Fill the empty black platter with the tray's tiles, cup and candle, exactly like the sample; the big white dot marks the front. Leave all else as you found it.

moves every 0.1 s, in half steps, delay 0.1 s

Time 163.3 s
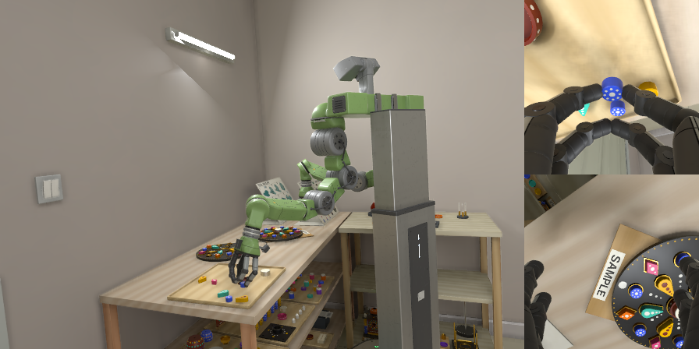C504 R556596741500600500421500439126t518426647i518574647m482574647r482426647e618553700 L472610553469592478559500419016t518516646i518484646m482494642r482505642e554560610

L474490609500506500500t500486495i500521492m500507497r500493497
L471492622502508500500t500488496i500518493m500505498r500495498
L468492628502510500500t500491496i500514494m500502499r500499499
L468492628502508502500t500493497i500511496m500498500r500502500
L468494628502508502500t500495498i500508497m500496501r500504501
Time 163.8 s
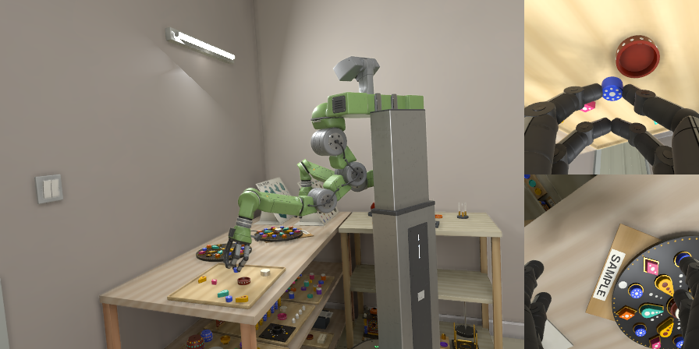C504 R556596741500600500421500439126t518426647i518574647m482574647r482426647e618553700 L463608587468592480553500415017t518517646i518484647m482493643r482507643e558559618

L468496628502510500500i500507498m500495502r500504502
L468496630502510500500t500493498i500509497m500499501r500501501
L468496630502508500500t500490497i500513495m500504499r500496499
L466496631502508502500i500514495r500495498
L466498631502510502500t500491497i500513496m500503499r500497499
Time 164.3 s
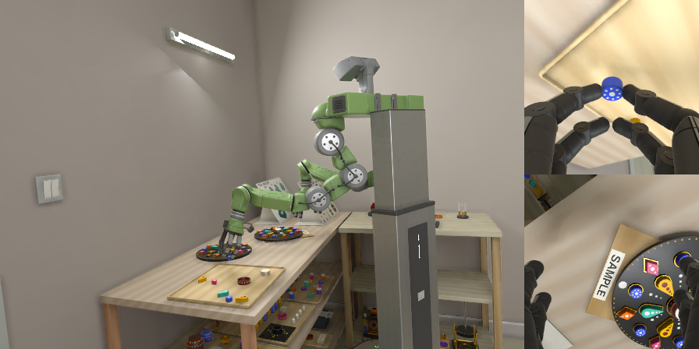C504 R556596741500600500421500439126t518426647i518574647m482574647r482426647e618553700 L454608619467592482547500412017t518516647i518484647m482493643r482507643e552558623

L468498628502510500500t500494497i500510496m500499500r500501500
L468498628502508500500t500495498i500508497m500496501r500504501
L468500628502508502500t500496499i500506498m500495502r500505502
L468502628502510502500
L468502630502510500500t500493498i500510497m500501500r500499500
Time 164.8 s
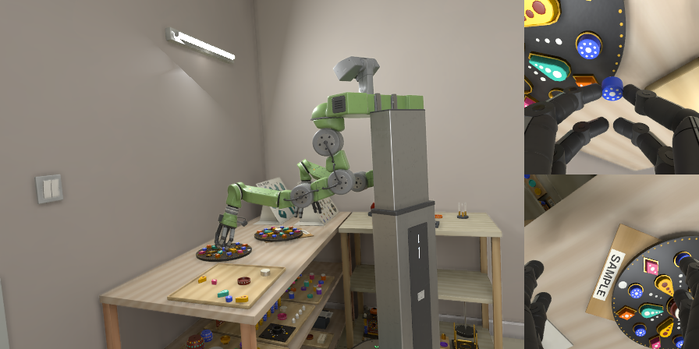C504 R556596741500600500421500439126t518426647i518574647m482574647r482426647e618553700 L445608655465592485539500408018t518517647i518484647m482489645r482511645e538554634

L468502628502508500500
L468502628502508502500t500494497i500509497m500501499r500499499
L468502628502510502500t500495498i500507498m500499500r500501500
L471504616502508500500t500496498i500505498m500497501r500503501
L476504598502506502500t500495498i500507497m500499500r500501500
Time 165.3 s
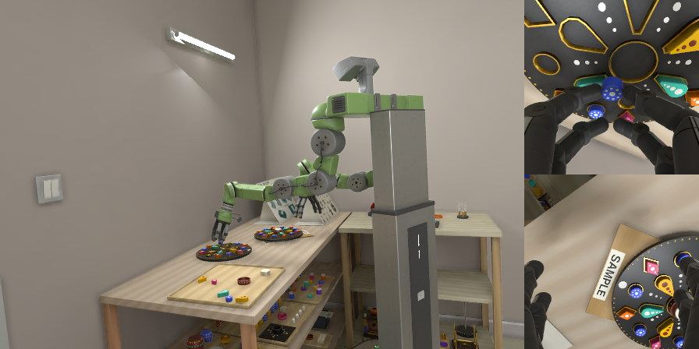C504 R556596742500600500421500439126t518426647i518574647m482574647r482426647e618553700 L435610692465593487532499405018t518517647i518483647m482489645r482511645e521545654

L482506575502506502500t500492497i500511496m500503499r500497499
L487506549t500491497i500514495m500506498r500494498
L494502522t500489496i500516494m500508497r500492497
L501498506
Lt500491497i500514495m500502499r500498499
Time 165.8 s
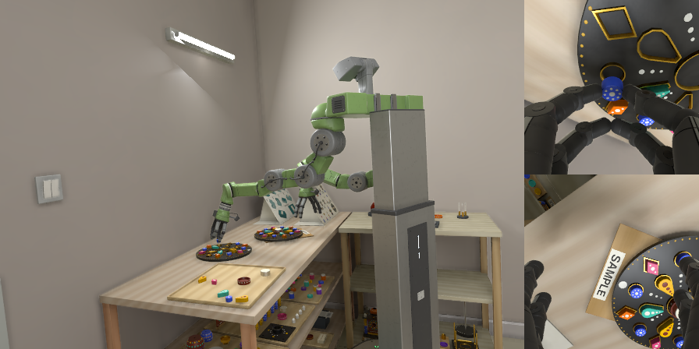C504 R556596742500600500421500439126t518426647i518574647m482574647r482426647e618553700 L433612702464593488530500405017t518516646i518484647m482493643r482506643e516540662

L502498498500502500500t500492497i500512496m500499500r500501500
Lt500493498i500510497m500498501r500502501
Lt500494498i500509497m500497501r500503501
hold
Lt500495498i500508497m500498501r500502501
L504496497m500498501r500502501
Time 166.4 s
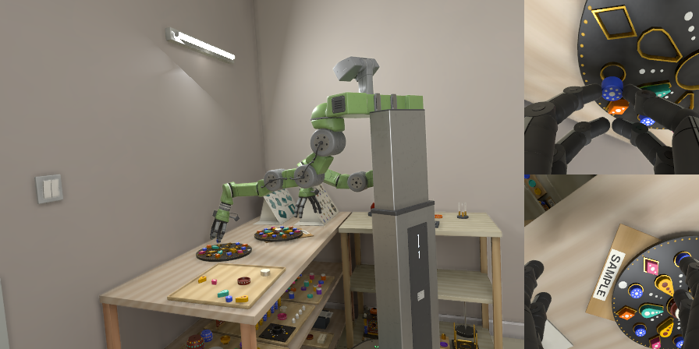C504 R556596742500600500421500439126t518426647i518574647m482574647r482426647e618553700 L432612702464593489529500404017t518517647i518483647m482490644r482509644e515540662

L506496497t500494498i500509497m500499500r500501500
Lm500501500r500499500
Lt500493498i500510497
L502496500t500492497i500511496m500502499r500498499
hold
L502502500t500494498i500509497m500499500r500501500e496490503
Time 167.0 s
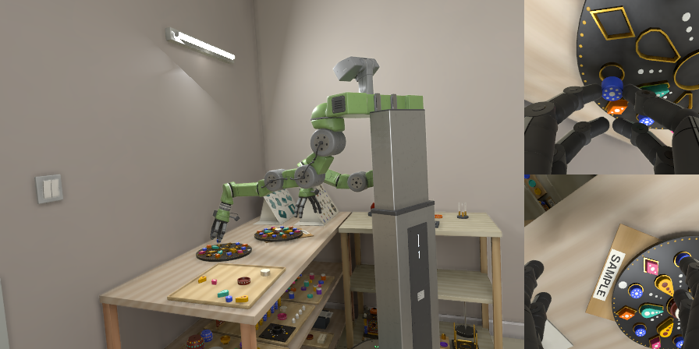C504 R556596741500600500421500439126t518426647i518574647m482574647r482426647e618553700 L433612702464593489529500404017t518517646i518484647m482491644r482508643e516540662

L502512500i500508498r500502501
L502516500i500509497
L504516499
L502510500
L504508499
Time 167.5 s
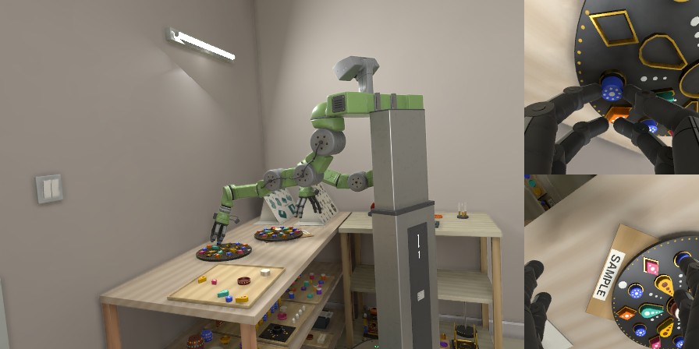C504 R556596742500600500421500439126t518426647i518574647m482574647r482426647e618553700 L433616702464593489530500404017t518517647i518483647m482490644r482510644e515539663

hold
L504500499
hold
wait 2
Lt500497499i500504499
L502496500t500499500i500500501
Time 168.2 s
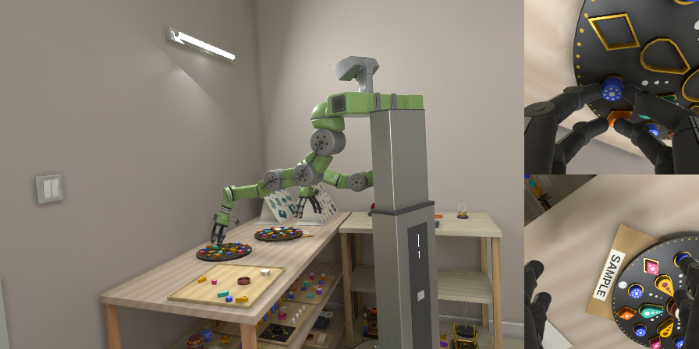C504 R556596741500600500421500439126t518426647i518574647m482574647r482426647e618553700 L433616702464593489529500404018t518517647i518483647m482490644r482510644e515540663

Lt500501500i500499500m500499500r500501500e500506500
Lt500502500i500498500m500498500r500502500
Lt500502500i500498499m500497500r500503500
Lt500503499i500497499m500496500r500504500
L504498497t500505499i500495499m500492501r500509501
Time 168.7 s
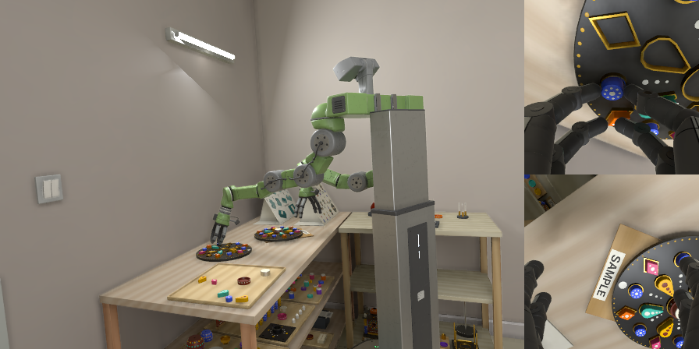C504 R556596741500600500421500439126t518426647i518574647m482574647r482426647e618553700 L432616702464593489529500404023t518520647i518481647m482487644r482513644e515541663

Lt500504500m500491502r500509502
Li500497500m500492502r500508502
Lr500505501
Lm500497501
hold
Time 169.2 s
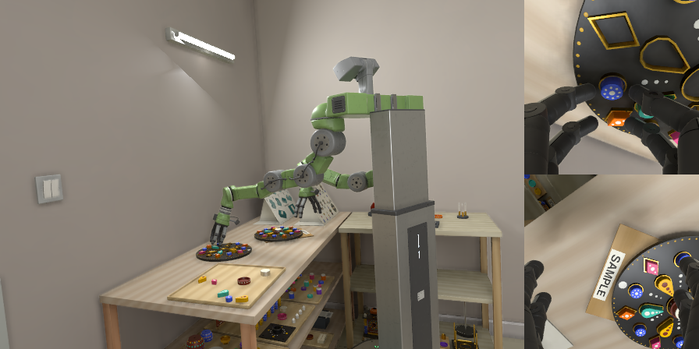C504 R556596741500600500421500439126t518426647i518574647m482574647r482426647e618553700 L433616702464593489530500404031t518524647i518477646m482477647r482523646e515541662

L504496499
Lm500499500
L504490499
L502478500
L504470487e508508490
L508466468502498500500
L513472440502494498500
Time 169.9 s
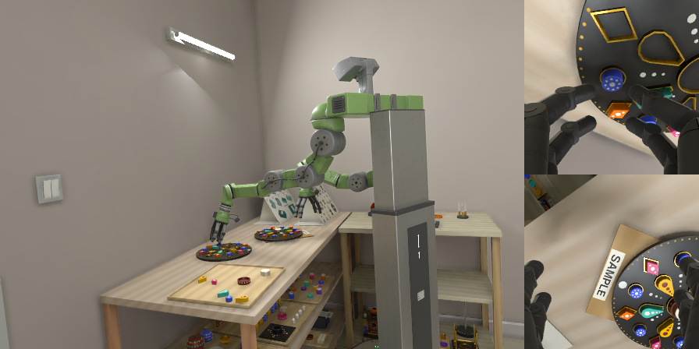C504 R556596742500600500421500439126t518426647i518574647m482574647r482426647e618553700 L433612700464593489530500404031t518524647i518477646m482477647r482523646e517543659

L514478414502492498500
L518488391501492496500
L520492372501492496500
L523494363501490494500
L524494359499488494500
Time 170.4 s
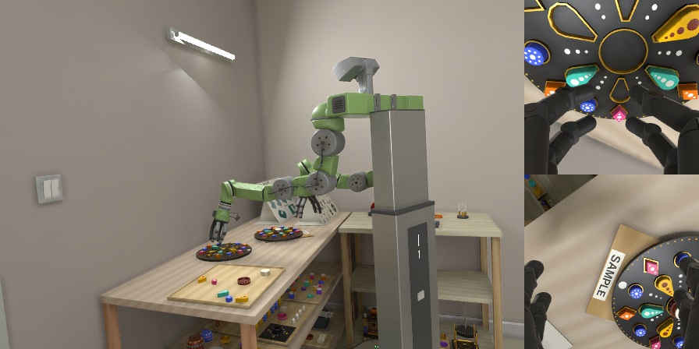C504 R556596741500600500421500439126t518426647i518574647m482574647r482426647e618553700 L437608672468594489536501407031t518524647i518477646m482477647r482523646e527550641

Re498498502 L524494359499490494500e533522441
L522496361501490494500
L522498359501488496500
L524498359501488496500
L524498361501490494500
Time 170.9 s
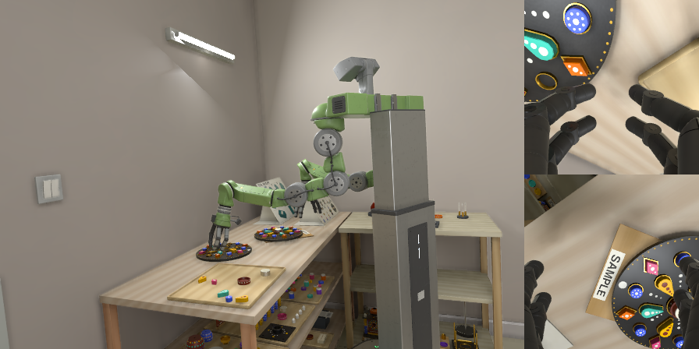C504 R556596741500600500421500439126t518426647i518574647m482574647r482426647e618553700 L444607634473596488545501411031t518524647i518477646m482477647r482523646e537554626

L522498361501490494500
L522500361501488496500
L524504361501490496500
L524506361501490496500
L524510361501488496500
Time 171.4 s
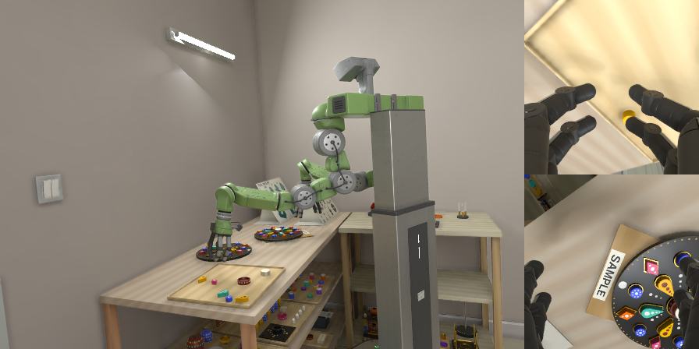C504 R556596741500600500421500439126t518426647i518574647m482574647r482426647e618553700 L450607596479597488553501415031t518524647i518477646m482477647r482523646e538555615

L524512361501488496500
L522512361501490496500
L522516370501492496500
L520518384499492496500
L516518405500492498500
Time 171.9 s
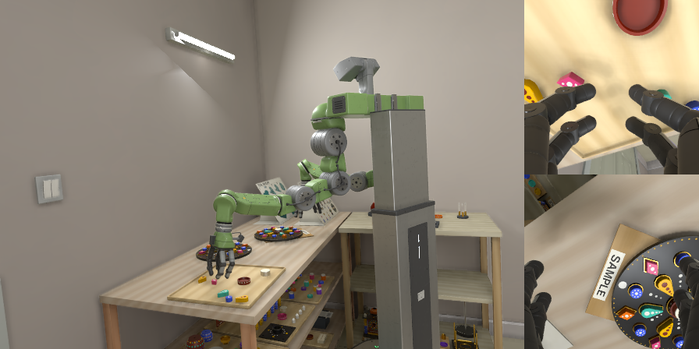C504 R556596741500600500421500439126t518426647i518574647m482574647r482426647e618553700 L456612559485598489561501421031t518524647i518477646m482477647r482523646e533553600

L511518433500494498500
L507514460
L503506485498498500500
hold
hold
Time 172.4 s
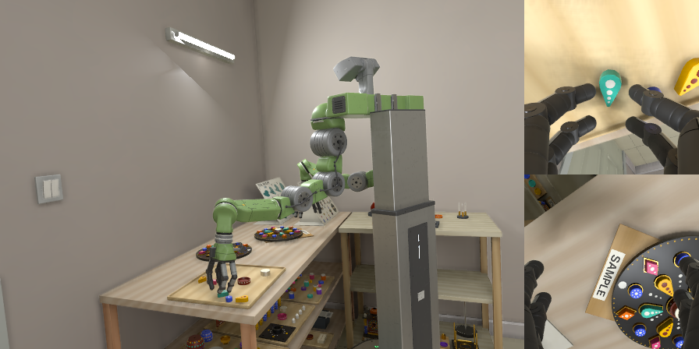C504 R556596741500600500421500439126t518426647i518574647m482574647r482426647e618553700 L458616546486598489564500423031t518524647i518477646m482477647r482523646e531553595

hold
hold
hold
hold
hold
L501512504500508500500t500495500i500505500m500505500r500496500
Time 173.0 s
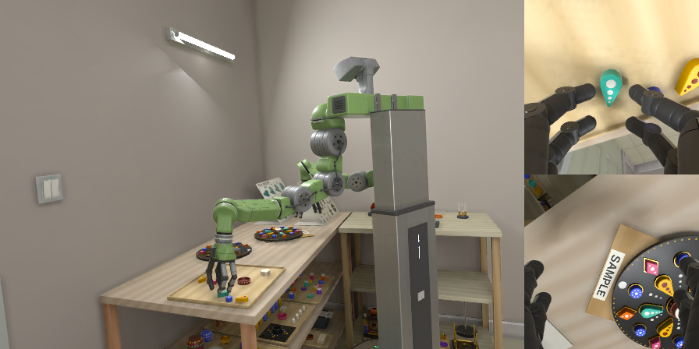C504 R556596741500600500421500439126t518426647i518574647m482574647r482426647e618553700 L458616546486598489564500423031t518524647i518477646m482477647r482523646e531553596

L501522504500512500500
L502516502500508500500t500495500m500505500r500496500
Lt500496500i500504500m500505500r500496500
Lt500494498i500509498m500509498r500492498
Lt500483493i500524490m500523490r500477490
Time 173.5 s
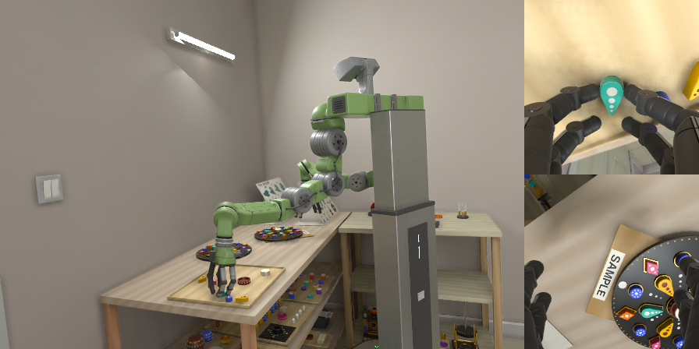C504 R556596741500600500421500439126t518426647i518574647m482574647r482426647e618553700 L457619546486598489559500420020t518518647i518482647m482484646r482517646e531554596

Lt500475487i500535481m500532482r500468482
L502496502t500480490i500529485m500521488r500479489
L502484500t500482493i500525489m500512495r500488495
L503472504t500485495i500522491m500509497r500491497
L502466520500502500500t500486495i500520491m500507497r500493497
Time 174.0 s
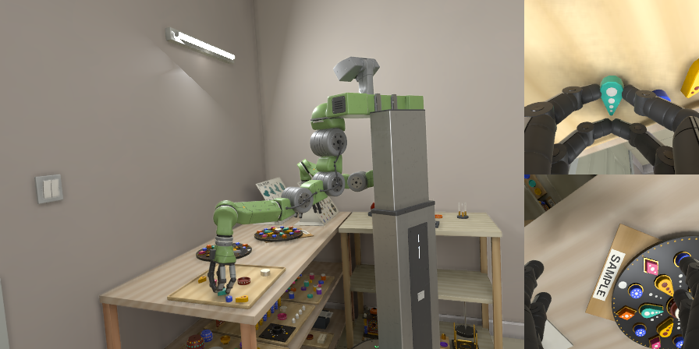C504 R556596741500600500421500439126t518426647i518574647m482574647r482426647e618553700 L458616547486598489559500420017t518516646i518483646m482495642r482506642e531553596

L502466542t500488496i500518493m500505498r500495498
L503474571502504500500t500490496i500514495m500501499r500499500
L502484593500506500500t500493498i500510497m500498501r500502501
L502490616500506500500t500494498i500508498m500496502r500504502
L501490630502508500500t500495499i500506498m500495502r500505502
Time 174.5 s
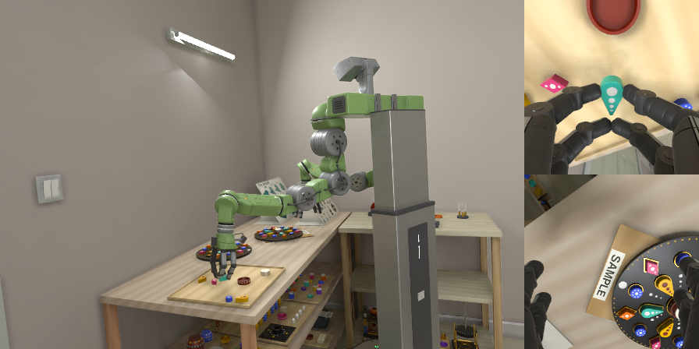C504 R556596741500600500421500439126t518426647i518574647m482574647r482426647e618553700 L457610568485598489556500417019t518517647i518483647m482492644r482508643e537554606

L501492634502508500500t500496499i500505499m500495502r500505502
L502494636502508500500t500497499i500504499m500495502r500505502
L501494634502508500500m500496501
L501496634502508500500i500504499r500503501
L499496635502508500500t500498499i500503499m500498500
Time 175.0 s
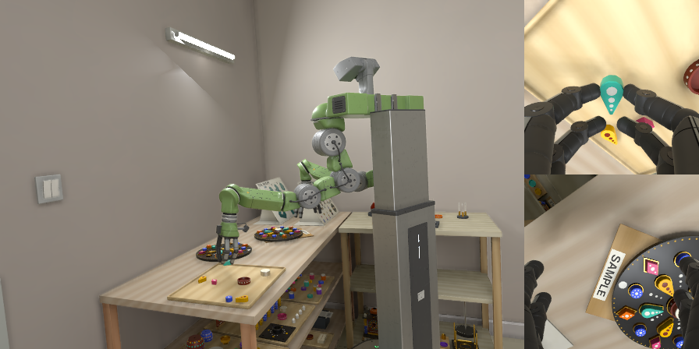C504 R556596741500600500421500439126t518426647i518574647m482574647r482426647e618553700 L457609605485598491550499413020t518517647i518482647m482486646r482514646e543554618

L500498638502508500500r500502500
L500498636502508500500t500497499i500505498m500501500r500500499
L502500636502508500500t500494498i500508497m500504499r500496499
L502502636502508500500t500492497i500511496m500507497r500493497
L502504636502508502500t500491497i500512496m500508497r500492498
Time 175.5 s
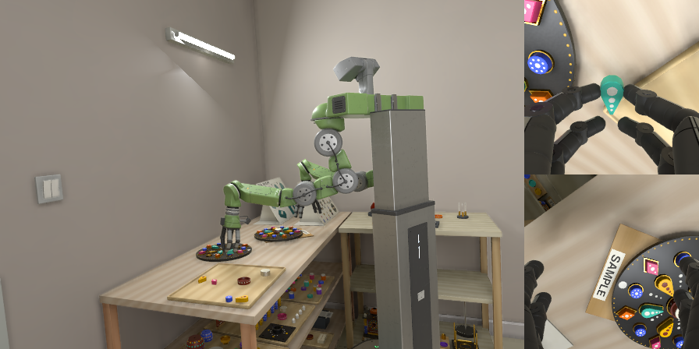C504 R556596741500600500421500439126t518426647i518574647m482574647r482426647e618553700 L457609643484598491543499410019t518517647i518482647m482488645r482512645e541552628

L502504638502508502500t500492497i500511496m500505498r500495498
L501506634502508500500m500501500r500499500
L501506622502506500500t500494498i500509497m500498501r500502501
L500506606502506500500t500495499i500507498m500496502r500504502
L501508579t500496499i500506499m500496502r500504502
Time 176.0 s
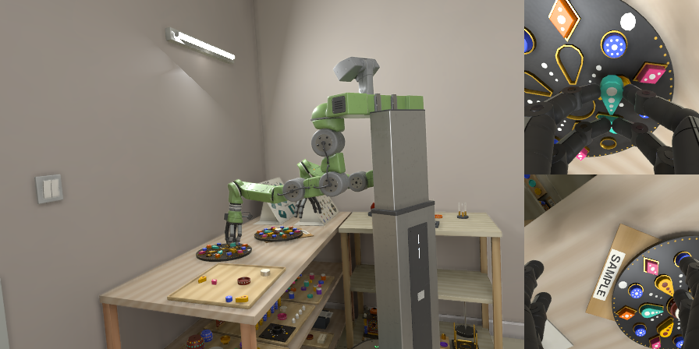C504 R556596742500600500421500439126t518426647i518574647m482574647r482426647e618553700 L456611677484598492537499407019t518517647i518482647m482491644r482510644e533549642

L502508553502504502500t500496499i500505498m500496501r500504501
L503504526t500497499i500504499m500496501r500504501
hold
L502498500t500498499i500504499m500497501r500503501
L502498500502500500500t500497499m500499500r500501500
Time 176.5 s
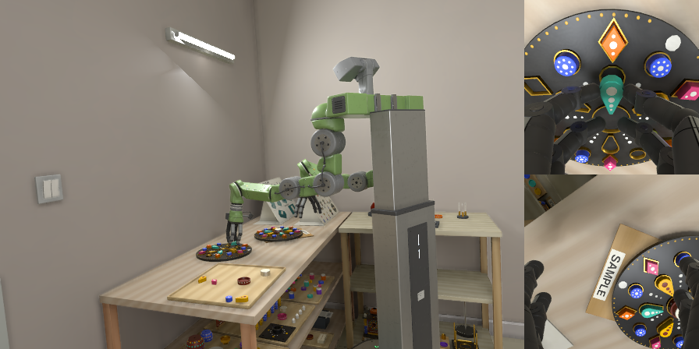C504 R556596741500600500421500439126t518426647i518574647m482574647r482426647e618553700 L456612685483598494536500407020t518517647i518482647m482486646r482515646e531548646

Li500506498m500501500r500499500
Lt500495498i500508497m500503499r500497499
L502500500t500494498i500509497m500505499r500495499e498488502
Re498494500 L502508498e496494503
L502516498m500502499r500498499
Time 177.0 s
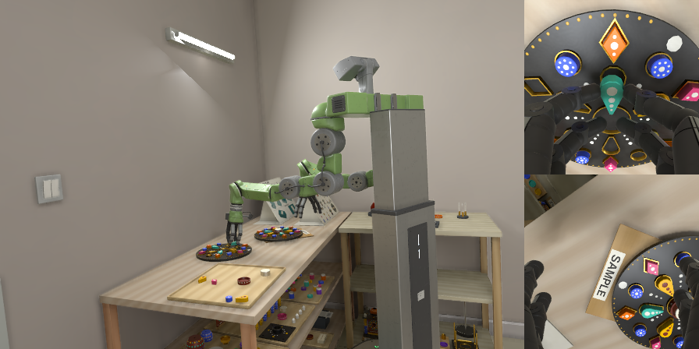C504 R556596742500600500421500439126t518426647i518574647m482574647r482426647e618552700 L456613685484598494536500407019t518517647i518482647m482490645r482511645e531547646

L504518497i500507498m500499500r500501500
L502512500t500496498i500506498m500497500r500503500
L504510499t500497499i500505499m500496501
L502506500
L502502500t500494498i500509497m500502499r500498499
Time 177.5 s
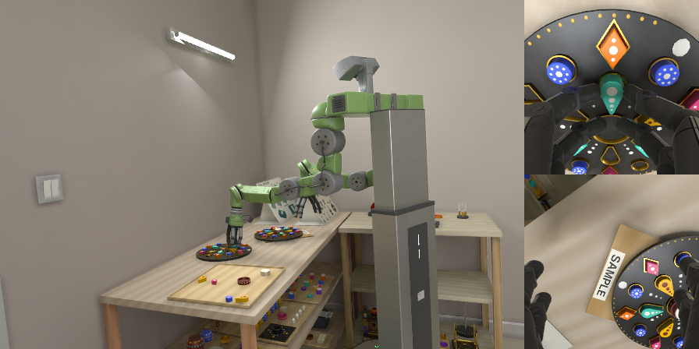C504 R556596741500600500421500439126t518426647i518574647m482574647r482426647e618552700 L456617685484598494536500407020t518518647i518482647m482487645r482513645e531549646

Lt500490496i500513495m500508497r500493497
Lt500490497
hold
Lt500493498i500510497m500501500r500498500
L502498500t500498499i500503499m500499500r500501500
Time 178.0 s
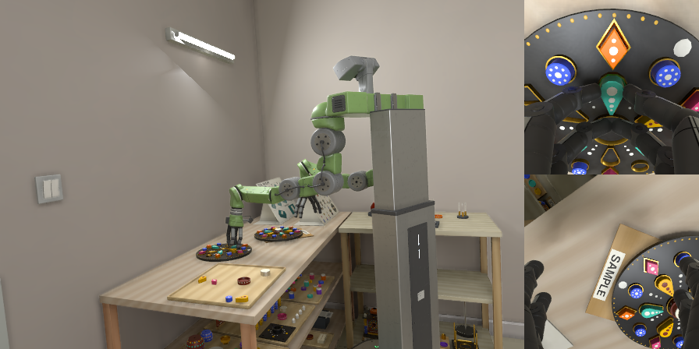C504 R556596741500600500421500439126t518426647i518574647m482574647r482426647e618552700 L456617685484598494536500407018t518517647i518483646m482493643r482508643e531549646

Lt500501500i500499500m500497501r500502501
Lt500501500i500499500r500503501
L502498500t500502500i500498500m500496501r500504501
Lt500503499i500498499m500496500r500504500
L502496500t500505500i500496500m500492501r500507501
L502486500t500503500m500491502r500508502
